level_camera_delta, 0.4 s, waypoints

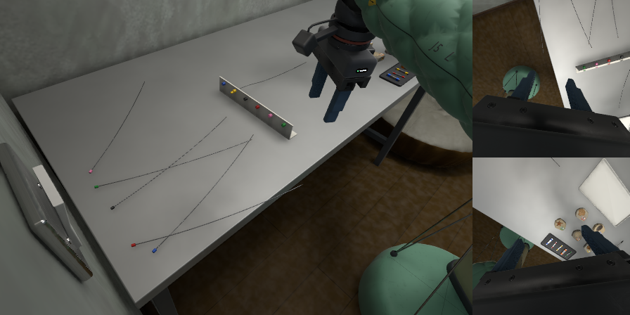R 435 282 939, 0 100 0, -5 0 100, 110. L 175 309 429, -3 100 6, -23 -6 97, 59. Camera 534, 3 73 68, 100 -5 0

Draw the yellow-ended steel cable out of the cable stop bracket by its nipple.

R500500500500500500500 L437530602507480503479
